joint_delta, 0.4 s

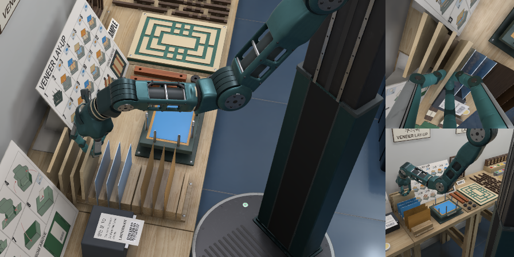R joints 25 25 78 -18 -62 -154, 534 -251 163, 5 -5 -100, -67 74 -7, 3, tips 0 -17 152, 5 3 151, -5 3 151. Torso joints 828. Base. Camera 1066 694 1487, -45 -48 -75, -78 62 7

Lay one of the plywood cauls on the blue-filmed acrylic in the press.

R522515689530305466522t500526485i472484475m528484475 B500500500
